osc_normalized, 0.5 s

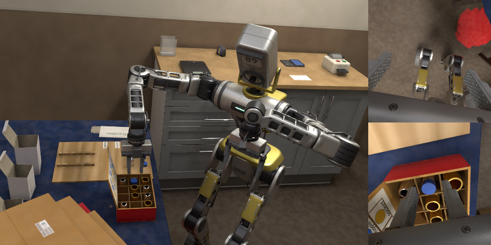R 476 -235 94, 9 9 -99, -75 66 -1, 37. L 376 148 263, 0 0 -100, 0 -100 0, 110. Base. Camera 1339 521 995, -72 -47 -50, -59 80 11

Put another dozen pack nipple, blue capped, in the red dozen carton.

[-0.189, -0.085, -0.001, -0.093, -0.008, 0.555, 0.31, 0.000, 0.000, 0.000, 0.000, 0.000, 0.000, -1.00, 0.000, 0.000, 0.000]
